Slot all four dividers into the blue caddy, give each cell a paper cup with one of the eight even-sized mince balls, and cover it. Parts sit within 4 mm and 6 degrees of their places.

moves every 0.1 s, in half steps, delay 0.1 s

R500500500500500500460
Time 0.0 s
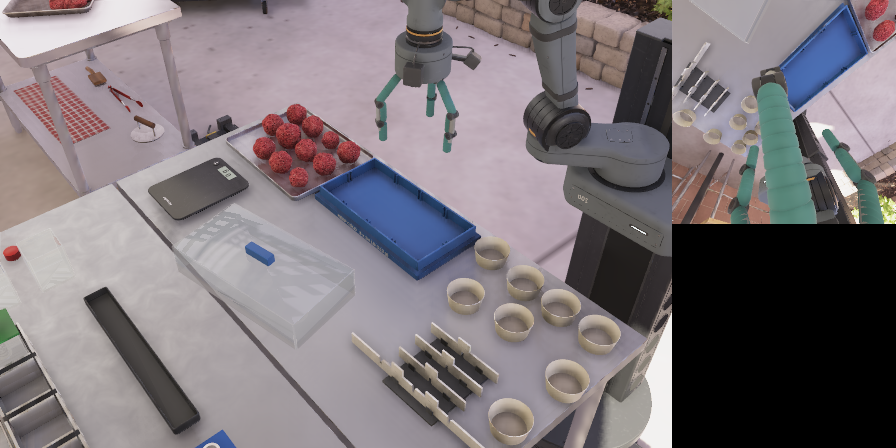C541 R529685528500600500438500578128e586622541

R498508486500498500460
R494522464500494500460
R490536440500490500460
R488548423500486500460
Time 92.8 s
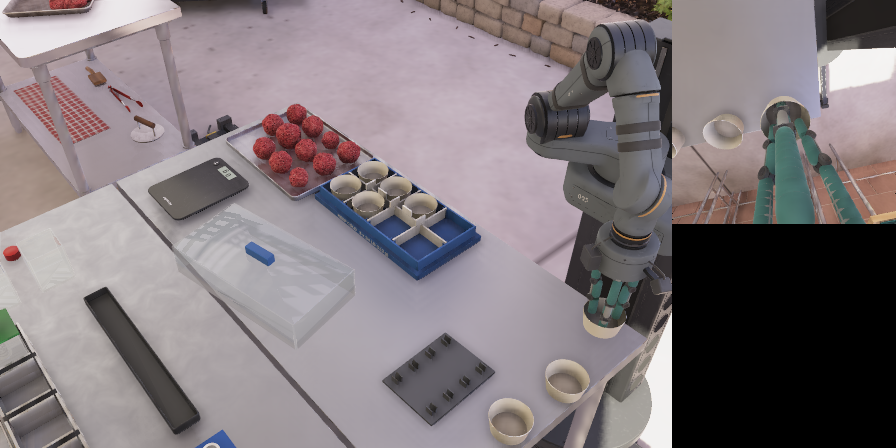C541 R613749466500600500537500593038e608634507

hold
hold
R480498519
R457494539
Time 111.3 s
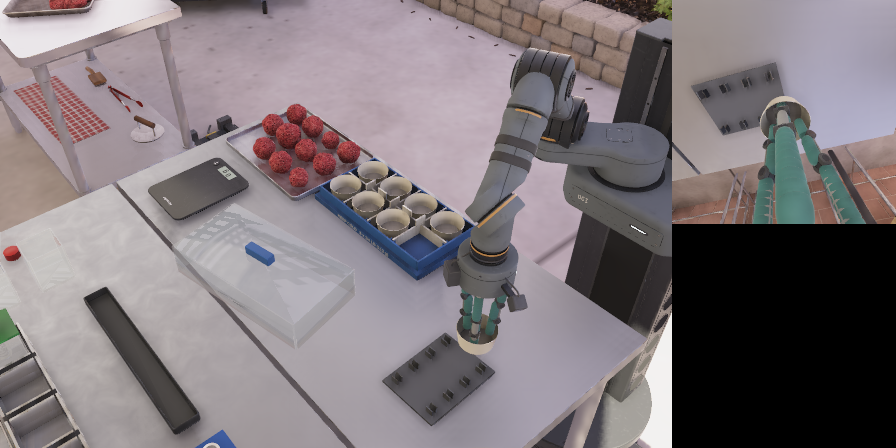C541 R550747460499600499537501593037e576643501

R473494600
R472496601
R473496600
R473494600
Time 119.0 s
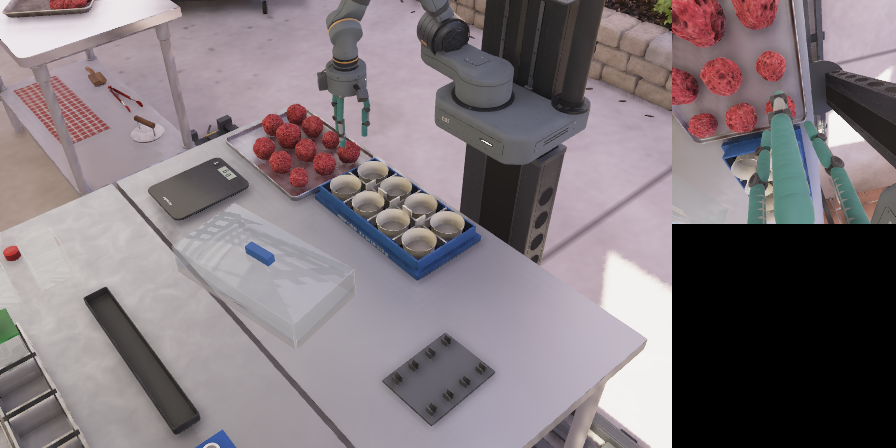C541 R495750627500600500537500593068e526628638

R499542496
R501538499
R500532500e485520495
R500518500
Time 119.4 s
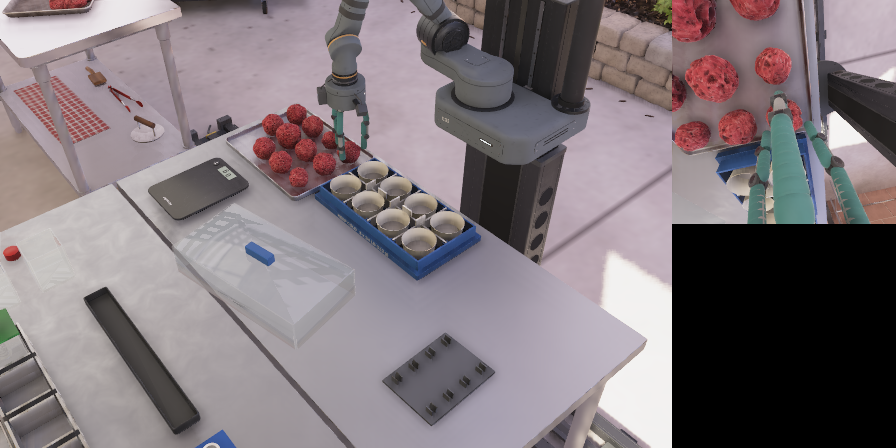C541 R495759626500600500537500593068e518633635

hold
hold
R500500500500500500479
hold
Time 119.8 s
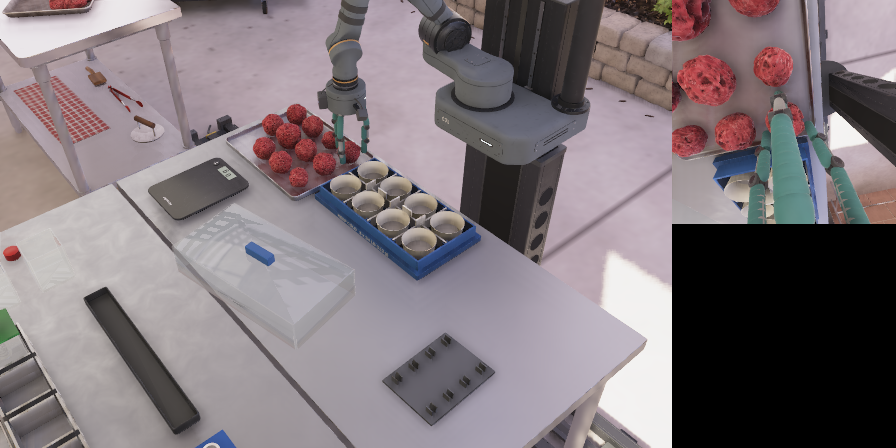C541 R494762626500600500537500593068e518635635

hold
hold
hold
hold
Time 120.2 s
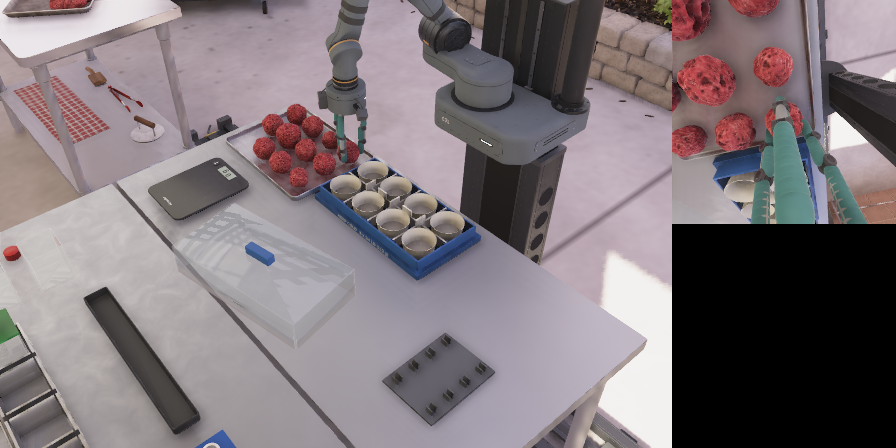C541 R495762626500600500537500593049e518635635

R500498500
R500482500
R500464500
R500446500
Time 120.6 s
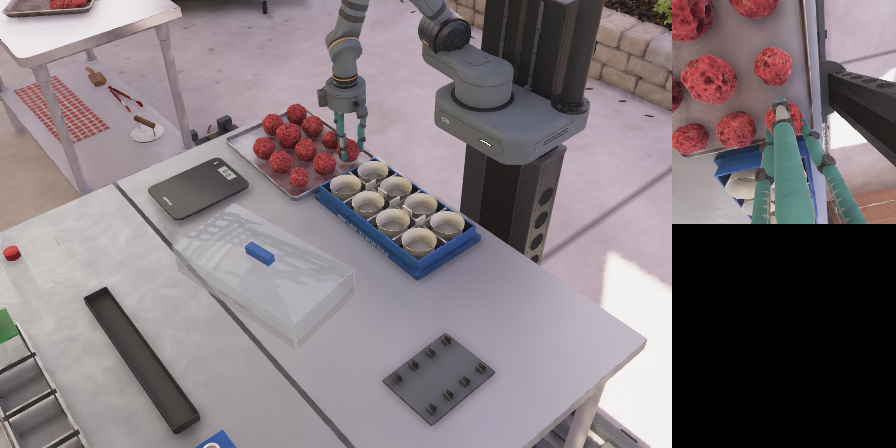C541 R494759626500600500537500593048e519634635

R500436500
R500442500
R500458500
R500480500
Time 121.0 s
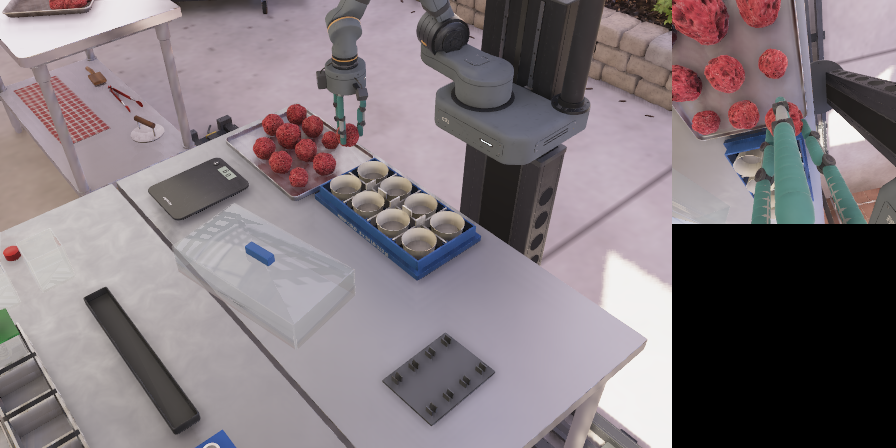C541 R495747626500600500537500593048e528627639

R499494499
hold
hold
hold
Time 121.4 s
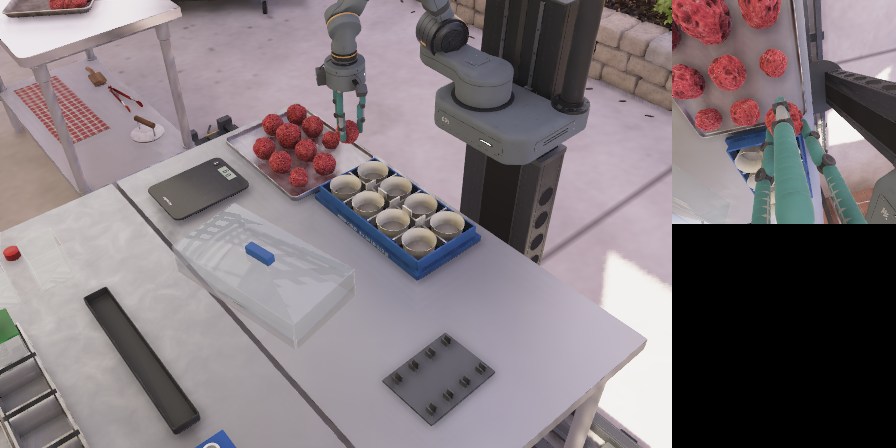C541 R495745626500600500537500593048e530626639

hold
R511498473
R523496445
R532494423
R539494408
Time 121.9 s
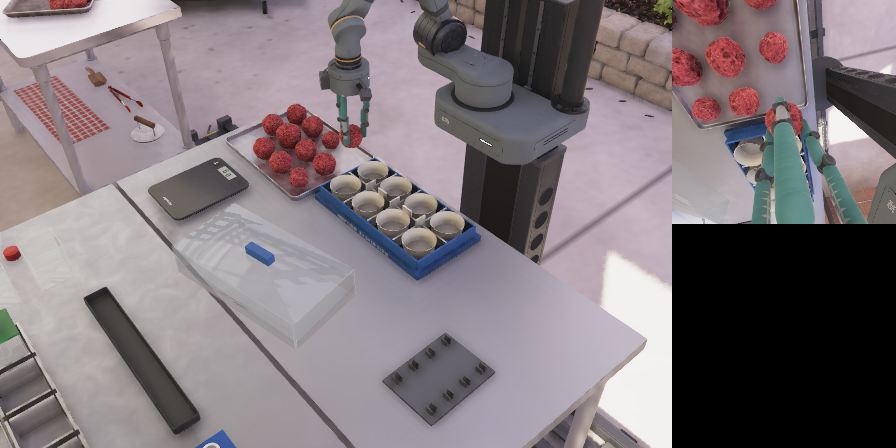C541 R498745618500600500537500593048e530626636

R541492401
R541492401
R542492399
R542494399
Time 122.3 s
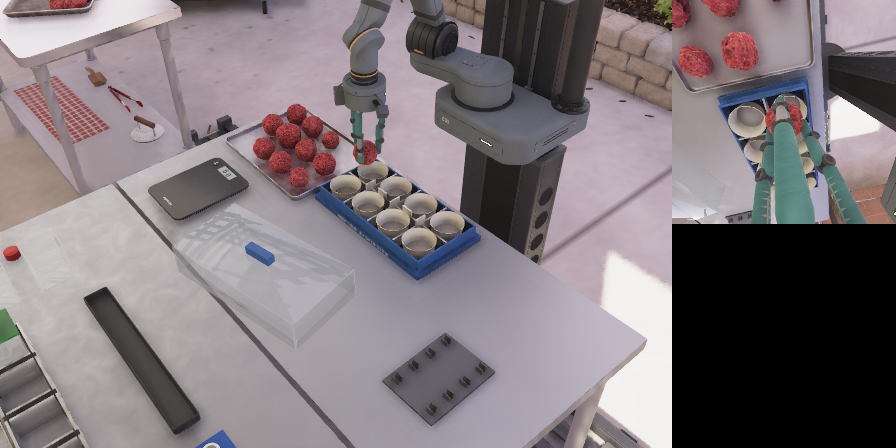C541 R506743597499600501537500593048e532625626

R541494401
R541492401e506510448
R541492401
R542492402
